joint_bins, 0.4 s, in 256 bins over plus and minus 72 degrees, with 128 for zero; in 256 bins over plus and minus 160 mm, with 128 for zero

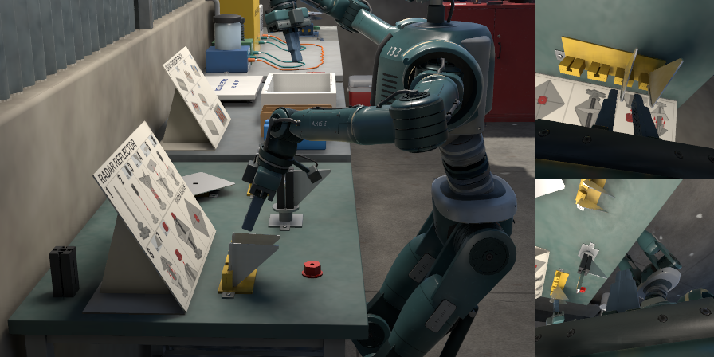R joints 116 62 -87 106 -49 109 101, 344 -248 354, -24 25 -94, -71 -70 0, 0. L joints 96 81 -107 127 66 -66 51, 415 335 120, 38 1 -92, 0 100 1, 22. Torso joints 387. Base. Camera 260 1831 664, 8 -95 -29, -100 -7 -2

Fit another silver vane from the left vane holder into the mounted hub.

128 128 128 128 128 128 128 0 127 128 128 127 127 129 128 52 128 128 128 128
